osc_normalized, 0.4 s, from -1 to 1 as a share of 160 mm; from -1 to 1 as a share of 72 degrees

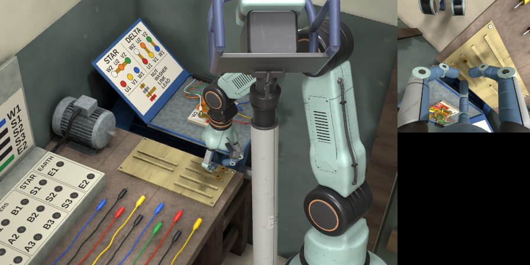R 307 145 65, 1 0 -100, 47 88 1, 20, tips 0 -18 133, 16 9 133, -15 9 132. Base. Camera -847 685 1344, 68 -28 -67, -37 -93 2

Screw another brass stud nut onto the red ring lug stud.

[-0.050, 0.018, -0.096, -0.002, 0.000, 0.098, 0.72, 0.000, 0.000, 0.000, 0.000, 0.000, 0.000, 0.000, 0.000, 0.000, 0.000, 0.000, 0.000]
